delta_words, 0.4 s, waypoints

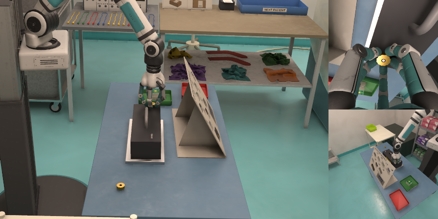R -16 870 1773, 0 100 0, -86 0 52, 25, tips 0 -20 147, 19 -7 147, 12 17 147, -12 17 147, -19 -7 147. Base. Camera 1802, 2 45 89, 100 -4 0

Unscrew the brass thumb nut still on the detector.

R down 1 cw 39 open 12t500493499i506499500m505505500r496505500l493498500 B500500500
